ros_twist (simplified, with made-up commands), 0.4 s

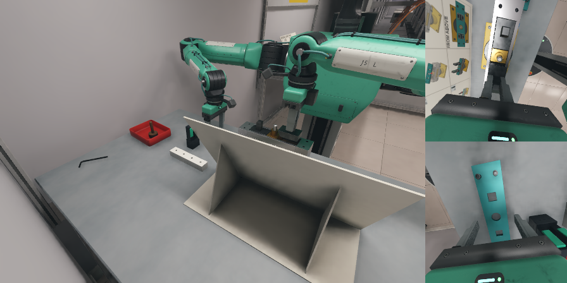R 390 -335 40, -1 -1 -100, 100 0 -1, 82. L 433 -18 177, 0 0 -100, -100 0 0, 16. Base. Camera 992 121 474, -66 -51 -55, -60 80 -2

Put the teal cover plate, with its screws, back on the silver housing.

right_twist: {linear: {x: -0.002, y: 0.002, z: -0.028}, angular: {x: 0.00, y: 0.00, z: 0.00}}
right_gripper: {position: 0.082}
left_twist: {linear: {x: 0.000, y: 0.001, z: -0.019}, angular: {x: 0.00, y: 0.00, z: 0.00}}
left_gripper: {position: 0.000}
cmd_vel: {linear: {x: 0.000, y: 0.000}, angular: {z: 0.000}}
